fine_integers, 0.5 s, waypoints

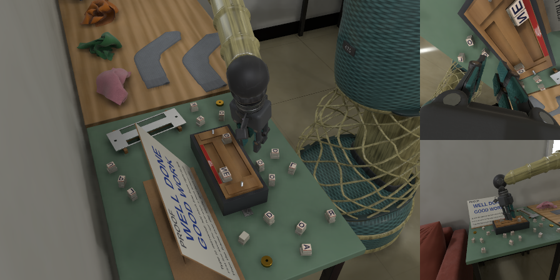R 638 235 131, -19 -17 -97, 55 -84 3, 26. Camera 973 863 822, -24 -67 -70, -94 35 -2
63758,23513,13061,28912,8561,-3561,2604

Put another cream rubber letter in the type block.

59789,22987,7739,30877,1796,-4736,2604
